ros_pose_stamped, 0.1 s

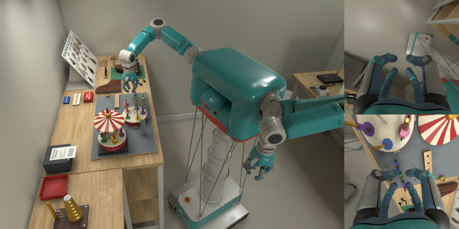R 344 -473 150, 0 0 -100, 11 -99 0, 30, tips 0 -21 123, 21 0 123, 0 21 123, -22 0 123. L 232 387 255, 0 -1 -100, 82 -58 0, 30, tips 0 22 123, 22 0 123, 0 -21 123, -22 0 123. Base. Camera 803 692 1010, -41 -64 -65, -85 53 2
right_pose: {position: {x: 0.3439, y: -0.4729, z: 0.1501}, orientation: {x: -0.998, y: -0.055, z: 0.000, w: 0.002}}
right_gripper: {position: 0.0295}
right_thumb: {thumb_x: 0.0000, thumb_y: -0.0215, thumb_z: 0.1230}
right_index: {index_x: 0.0211, index_y: 0.0000, index_z: 0.1230}
right_middle: {middle_x: 0.0000, middle_y: 0.0215, middle_z: 0.1234}
right_ring: {ring_x: -0.0218, ring_y: 0.0000, ring_z: 0.1227}
left_pose: {position: {x: 0.2319, y: 0.3868, z: 0.2551}, orientation: {x: 0.889, y: 0.459, z: -0.004, w: 0.004}}
left_gripper: {position: 0.0300}
left_thumb: {thumb_x: 0.0000, thumb_y: 0.0219, thumb_z: 0.1234}
left_index: {index_x: 0.0217, index_y: 0.0000, index_z: 0.1232}
left_middle: {middle_x: 0.0000, middle_y: -0.0215, middle_z: 0.1233}
left_ring: {ring_x: -0.0218, ring_y: 0.0000, ring_z: 0.1233}
base: {forward: 0.0000, left: 0.0000, turn_left: 0.000}

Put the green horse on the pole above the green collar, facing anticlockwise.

right_pose: {position: {x: 0.3221, y: -0.4985, z: 0.1220}, orientation: {x: -0.992, y: -0.129, z: 0.001, w: 0.002}}
right_gripper: {position: 0.0291}
right_thumb: {thumb_x: 0.0000, thumb_y: -0.0216, thumb_z: 0.1230}
right_index: {index_x: 0.0207, index_y: 0.0000, index_z: 0.1230}
right_middle: {middle_x: 0.0000, middle_y: 0.0216, middle_z: 0.1233}
right_ring: {ring_x: -0.0212, ring_y: 0.0000, ring_z: 0.1227}
left_pose: {position: {x: 0.2320, y: 0.3867, z: 0.2551}, orientation: {x: 0.889, y: 0.459, z: -0.003, w: 0.004}}
left_index: {index_x: 0.0211, index_y: 0.0000, index_z: 0.1232}
left_middle: {middle_x: 0.0000, middle_y: -0.0211, middle_z: 0.1233}
left_ring: {ring_x: -0.0213, ring_y: 0.0000, ring_z: 0.1233}
base: {forward: -0.0001, left: 0.0000, turn_left: 0.000}
